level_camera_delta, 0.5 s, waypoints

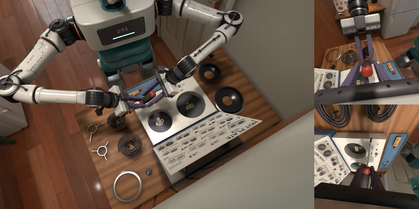R -86 828 344, 62 75 24, -36 0 93, 26. L -61 804 352, -65 71 -25, -36 0 93, 52. Base. Camera 1809, -1 93 38, 100 1 0

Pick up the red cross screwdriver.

R500500500500499500519 L500500501500500500471 B500500500
